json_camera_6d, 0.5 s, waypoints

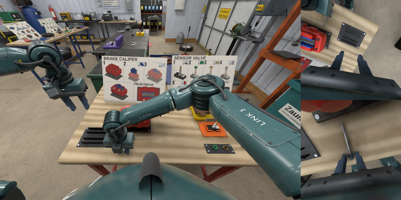R -121 235 475, 0 78 63, 100 3 -4, 27. L -291 28 430, 0 74 68, -99 11 -12, 42. Base. Camera 1408, 0 -73 -68
{"right": {"position": [-0.121, 0.235, 0.475], "rotation": [0.050, -0.626, 0.778, 0.999, 0.033, -0.038], "gripper": 0.027}, "left": {"position": [-0.291, 0.028, 0.430], "rotation": [0.158, 0.668, -0.727, -0.987, 0.108, -0.116], "gripper": 0.042}, "base": [0.000, 0.000, 0.000]}

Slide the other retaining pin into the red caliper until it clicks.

{"right": {"position": [-0.122, 0.235, 0.474], "rotation": [0.050, -0.626, 0.778, 0.999, 0.034, -0.037], "gripper": 0.002}, "left": {"position": [-0.292, 0.028, 0.430], "rotation": [0.148, 0.668, -0.729, -0.989, 0.098, -0.111], "gripper": 0.043}, "base": [0.000, 0.000, 0.000]}
